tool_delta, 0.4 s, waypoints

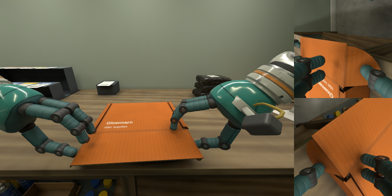R 94 164 183, -57 78 25, -71 -62 33, 51, tips 0 -35 146, 12 33 146, -12 33 146. L -140 155 146, 76 65 -3, -65 76 2, 50, tips 0 34 146, 12 -33 147, -12 -33 147. Base. Head -2 23. Camera 1055, 0 38 92, 100 0 0

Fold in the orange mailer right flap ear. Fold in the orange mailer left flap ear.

R499498505476500500499t500500500i500500500m500500500 L499497516500500500502t500502500i500500500m500499500
